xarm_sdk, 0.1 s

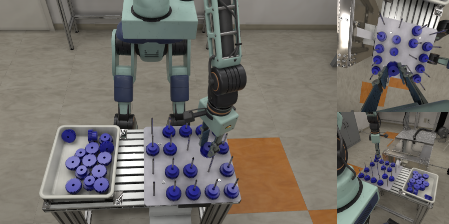R 505 169 169, 0 0 -100, -88 -47 0, 33. Base. Camera 958 -6 871, -64 6 -76, 5 100 4
arm.set_servo_cartesian([505.3, 168.8, 168.8, 180.0, -0.1, -62.0])
arm.set_gripper_position(205)
base.move(0.0, 0.0, 0.0)

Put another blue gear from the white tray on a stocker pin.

arm.set_servo_cartesian([510.5, 188.2, 157.1, 179.9, 0.0, -59.6])
arm.set_gripper_position(147)
base.move(0.0, -0.2, 0.0)
